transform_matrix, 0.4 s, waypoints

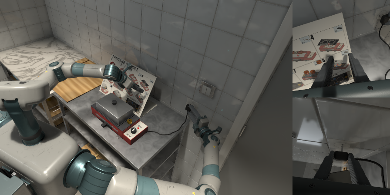R 786 -387 124, 74 67 1, 0 1 -100, 39. L 718 -58 206, 62 -34 -71, -48 -88 0, 41. Base. Camera -170 -507 981, 70 31 -65, 45 -89 5
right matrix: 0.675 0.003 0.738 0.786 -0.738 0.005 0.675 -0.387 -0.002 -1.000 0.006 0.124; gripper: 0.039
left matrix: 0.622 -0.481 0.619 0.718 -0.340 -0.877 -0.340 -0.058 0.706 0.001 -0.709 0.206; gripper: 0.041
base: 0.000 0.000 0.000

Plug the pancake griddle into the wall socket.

right matrix: 0.673 0.003 0.740 0.795 -0.740 0.006 0.673 -0.390 -0.002 -1.000 0.006 0.125; gripper: 0.000
left matrix: 0.622 -0.481 0.619 0.718 -0.340 -0.877 -0.340 -0.058 0.706 0.001 -0.708 0.206
